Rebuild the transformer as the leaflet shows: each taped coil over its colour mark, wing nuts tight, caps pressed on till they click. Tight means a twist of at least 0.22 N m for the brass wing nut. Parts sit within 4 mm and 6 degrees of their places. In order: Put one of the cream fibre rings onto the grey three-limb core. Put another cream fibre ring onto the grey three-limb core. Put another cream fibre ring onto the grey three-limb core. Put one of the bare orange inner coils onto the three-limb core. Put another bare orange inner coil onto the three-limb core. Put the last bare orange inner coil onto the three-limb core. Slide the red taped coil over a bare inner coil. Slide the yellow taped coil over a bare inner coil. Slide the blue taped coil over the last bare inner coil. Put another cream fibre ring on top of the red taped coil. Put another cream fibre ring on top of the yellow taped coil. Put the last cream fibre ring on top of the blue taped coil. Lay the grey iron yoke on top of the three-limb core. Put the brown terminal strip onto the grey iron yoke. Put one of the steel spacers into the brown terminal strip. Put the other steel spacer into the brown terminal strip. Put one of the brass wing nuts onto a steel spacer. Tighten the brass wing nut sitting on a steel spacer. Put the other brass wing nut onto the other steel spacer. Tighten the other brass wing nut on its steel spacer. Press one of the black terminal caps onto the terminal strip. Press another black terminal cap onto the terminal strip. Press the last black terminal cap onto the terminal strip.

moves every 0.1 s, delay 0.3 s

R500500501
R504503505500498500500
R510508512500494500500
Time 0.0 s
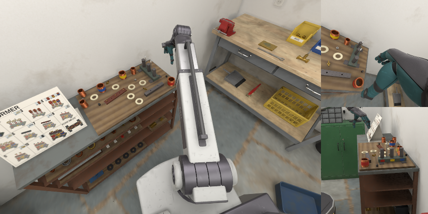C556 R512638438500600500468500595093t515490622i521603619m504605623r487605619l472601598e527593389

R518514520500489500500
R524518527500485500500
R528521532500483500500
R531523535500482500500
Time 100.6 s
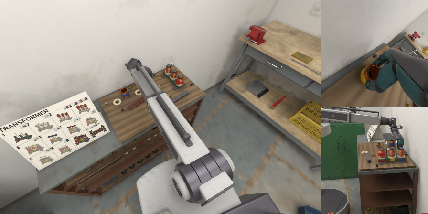C555 R468692453500600500561500579050t516514622i521578623m504580623r488573620l473574608e466638407

R502486500500501500500
R508475502500502500500
R519466503500504500500t500518496r500499500
R531460504500505500500
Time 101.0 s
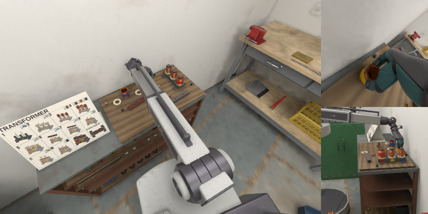C555 R468689453500600500561500579050t516514622i521578623m504580623r487571619l473573608e466635407

R540459505500504500500
R546459506500504499500
R549461506499504499500
R549463506500504500500
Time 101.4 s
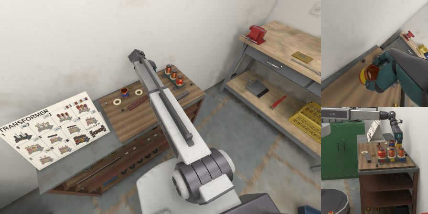C555 R481673455500600500566500575049t516514622i522578623m504580623r487572619l473573608e476622409

R550464507500504500500
R552466507500504499500
R553469507500504499500
R547483506500505500500
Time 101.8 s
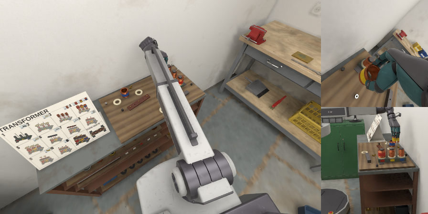C555 R502657458500600500570500571049t516514622i522578623m504580623r487572619l473573608e493607412

R535503504500506500500
R521519503500504499500
R508529501500502499500
R501528500
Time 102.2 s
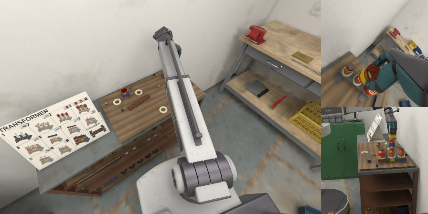C555 R522650461499600500576501565049t516514622i522578623m504580623r487572619l473573608e509602416

R500521500
R500512501
R500505500
hold
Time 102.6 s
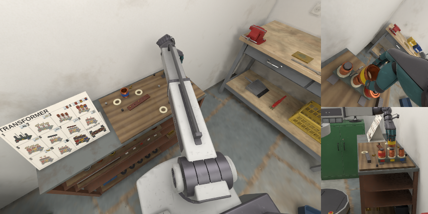C555 R524662461500600500577500564049t516514622i522578623m504580623r487572619l473573608e510612416

Rt499518496i498487498m501492498r501499500
hold
hold
hold
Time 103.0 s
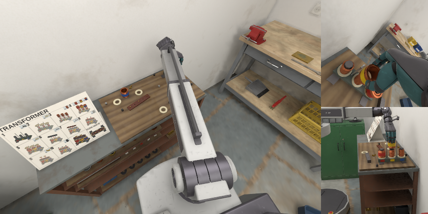C555 R524664461500600500577500564049t516514622i521578623m504580623r487572619l473573608e510613416

hold
R501504501
R501508501
R501509500
R500508500
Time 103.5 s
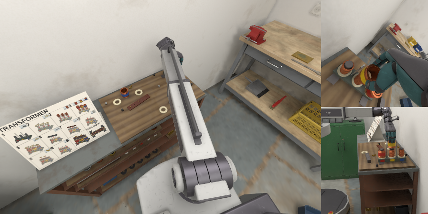C555 R524664461500600500577500564049t515514622i520578623m504580623r488572620l473573608e510614416

R500506500
R500506500
R500509500
R500512501
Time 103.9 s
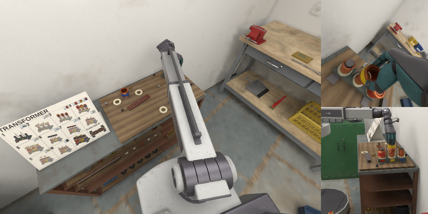C555 R524668461500600500577500564049t515514622i520578623m504580623r488572620l473573608e510617416

R500517501
R501521500
R501518500
R500513500
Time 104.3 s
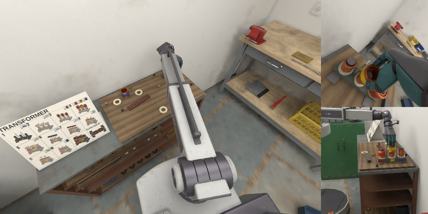C555 R524673461500600500577500564049t515514622i520578623m504580623r488572620l473573608e510623417

R500509500
R500505500
R500502500
hold
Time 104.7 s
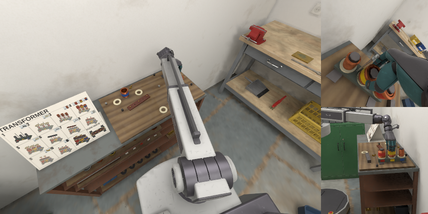C555 R524681461500600500577500564049t515514622i520578623m504580623r488572620l473573608e510629417

hold
R500499500
hold
hold
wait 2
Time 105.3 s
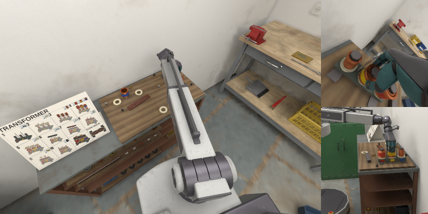C555 R524682461500600500577500564050t515514622i521578623m504580623r488572620l473573608e510629417

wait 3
R500500500t500513498i500491500m501494499r500499500
Rt500504500i500498500m500498500r500499500
R501501500t500499500i500501500m500501500r500501500
Rl500501500
Rt500499500m500501500r500502500l500502500
Ri500501500m500501500
Rt500497500i500503500m500503500r500504500l500504499
Rt499493499i500508500m500506500r500509500l500508498
Rt499491499i500509500m500509500r500514500l500511498
Rt500495500m500506500r500513500l500513497
Rt500499500l500508498
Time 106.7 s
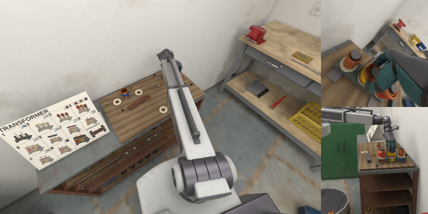C555 R524682461500600500577500564057t516511623i521582623m504583623r488576620l473576607e510629417

Rl500505498
hold
R500499501
R500497501
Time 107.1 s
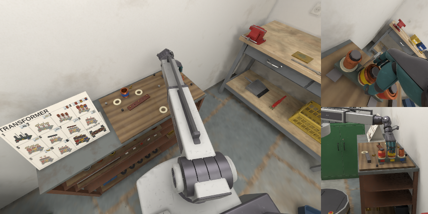C555 R524682461500600500577500564070t515505622i521590623m504590623r488590620l472589604e510629417

R500488500
R499478500
R495467498
R488459495
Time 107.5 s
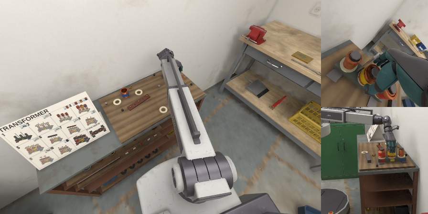C555 R524680461500600500577500564070t515505622i521590623m504590623r488590620l472590604e510627417

R475457489
R463461484
R455469480
R450477478
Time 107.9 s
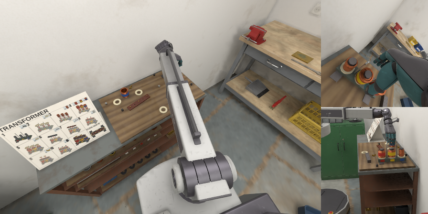C555 R518663458500600500577500564070t515505622i521590623m504590623r488590620l472590604e505613414

R447484477
R446489477
R446494476
R445497476
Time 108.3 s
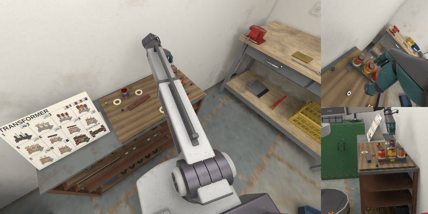C555 R497652448501600500577499564070t515505622i521590623m504590623r488590620l472590604e487603405

R444501476
R445505476499501501500
R446509477
R446513477
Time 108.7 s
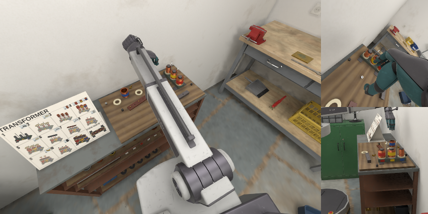C555 R473650437501600500577499564070t515505622i521590623m504590623r488590620l472590604e466602395

R448519477
R451523479
R457528482
R465532485
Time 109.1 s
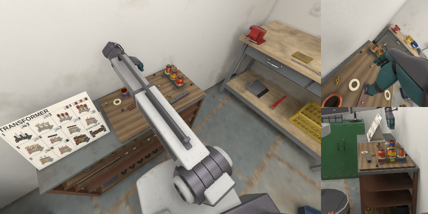C555 R449655425501600500578499563070t515505622i521590623m504590623r488590620l472590604e446606386

R476532490
R486529494
R494523497
R498515500
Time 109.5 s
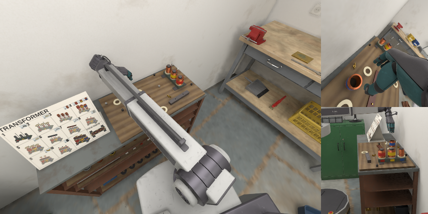C555 R434669418501600500578500563070t515505622i521590623m504590623r488590620l472590604e432618381

R500507501
hold
R501500500
hold
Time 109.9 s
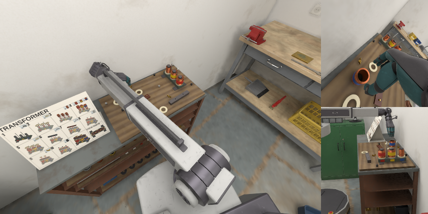C555 R431676417500600500577500563070t515505622i521590623m504590623r488590620l472590604e430624380

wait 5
R501500502
hold
hold
R501501501
R500508502
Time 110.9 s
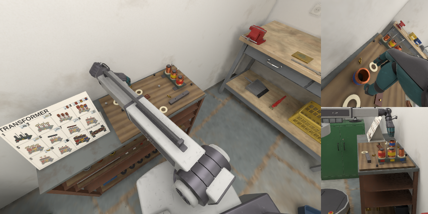C555 R432676417500600500577500563070t515505622i521590623m504590623r488590620l472590604e430624380

R499517504
R499523505
R499524505501500500500
R499521504
R500517502
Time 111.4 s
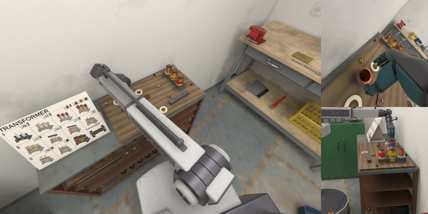C555 R431682418500600500577500563070t515505622i521590623m504590623r488590620l472590604e429630381

R501512501
R501508501
hold
hold
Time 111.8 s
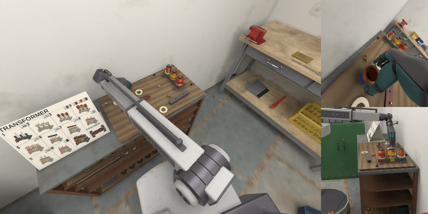C555 R431690419500600500577499563070t515505622i521590623m504590623r488590620l472590604e429637382

hold
Rt500503500i500497500m500497500r500498500l500497501
Rt500507500i500493500m500493500r500494500l500494502
Rt500510500i500490500m500490500r500491500l500491503
Rt500510500i500494500m500489500r500489500l500491502
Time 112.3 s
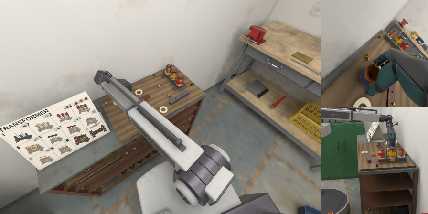C555 R431692420500600501577500563069t515505622i521589623m504589623r488590620l472590604e429638382

Rt500508500i500494500m500495500r500496500l500496501
Rt500498500i500498500m500499499r500496500l500496501
Rt500505499i500494500m500497499r500496500l500497501
Rt501512498i500492500m500494499
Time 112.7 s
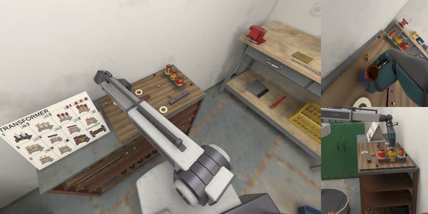C555 R431692420500600501577500563053t515512622i521580623m504581624r488579620l472580607e429638382

Rt501516498i500491500
Rt501518497i500488499m501491499r500498500l500499500
Ri500487499m501490499r500495500l500496500
hold
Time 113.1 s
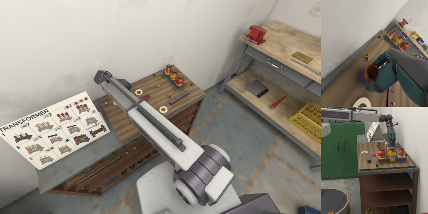C555 R431692419500600501577500563051t516513622i521579623m504581623r488576620l472577607e429638382

Rt500518496
R501496501m500491498r500497499
R502487501
R509478506
R521473513
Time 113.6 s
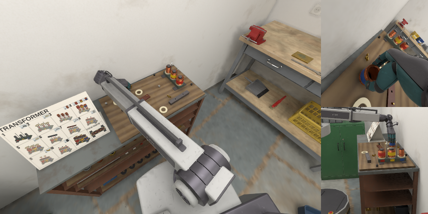C555 R431692420500600500577500563051t516513622i521578623m504580624r487573620l472573607e429637382

R532472521
R541472527
R545472529
R546474530
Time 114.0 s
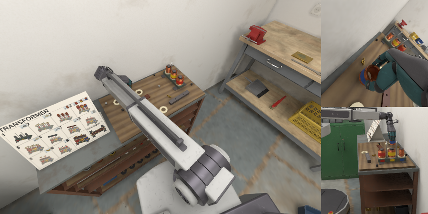C555 R437682424500600500577500563050t516513622i522578623m504580623r487572619l472573607e437628386

R546475531
R547476530
R548476531
R548477531
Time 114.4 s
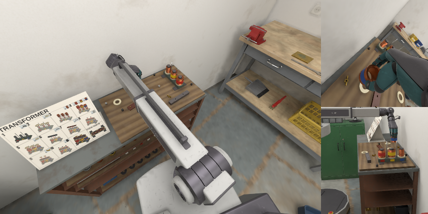C555 R456671437500600500577500563050t516513622i522578623m504580623r487572619l472573607e454618398

R547477531
R548478531500499500500
R548479531
R548480531t499518496i499488499r501499500
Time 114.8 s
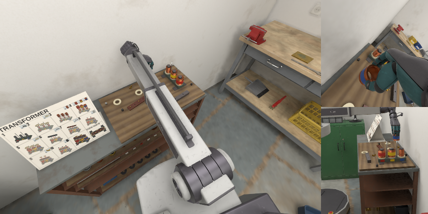C555 R476661451500600500577500563050t516513622i522578623m504580623r487572619l472573607e471610410

R548481531
R547482531
R541492527
R531507520
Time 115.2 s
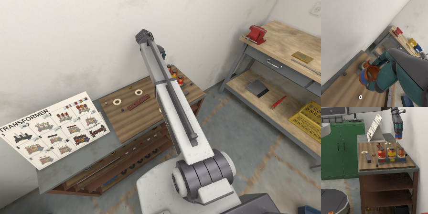C555 R500651467499600500577501564050t515513622i521578623m504580623r488572620l472573607e489602423

R518519511
R507527504
R500527501
R499521500
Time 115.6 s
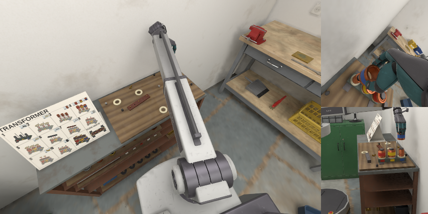C555 R513652476499600500577501564050t515513622i521578623m504580623r488573620l472573607e501604432

R500512500
hold
hold
hold
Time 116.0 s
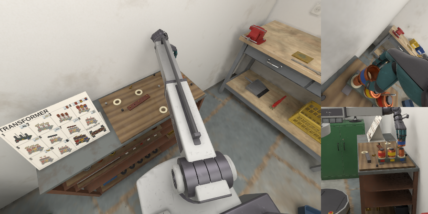C555 R514663477500600500577500564050t515513622i521578623m504580623r488573620l472573607e501613432

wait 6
R500499499
hold
hold
R500498500
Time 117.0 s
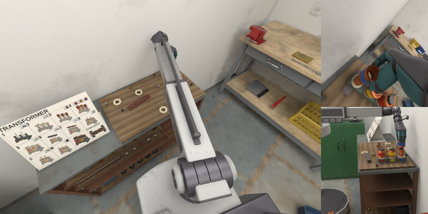C555 R514663477500600500577500564050t515513622i521578623m504580623r488573620l472573607e501613432

hold
R500499500
R500504500
R500508501
R500509501
R500508501
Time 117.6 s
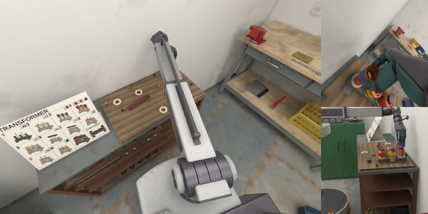C555 R514664477500600500577500564050t515513622i521578623m504580623r488573620l472573607e501614432

R501506500
R501505500
R500508500
R500512500
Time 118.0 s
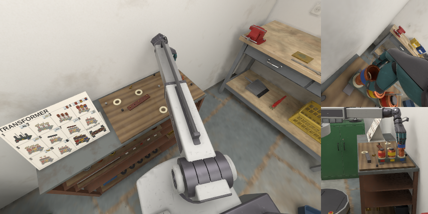C555 R513668477500600500577500564050t515513622i521578623m504580623r488573620l472573607e501617432

R500517500
R500521500
R501519500
R501513500
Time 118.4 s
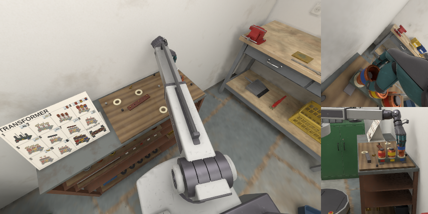C555 R514673477500600500577500564050t515513622i521578623m504580623r488573620l472573607e501622432

R500508500
R500505500
R500502500
hold
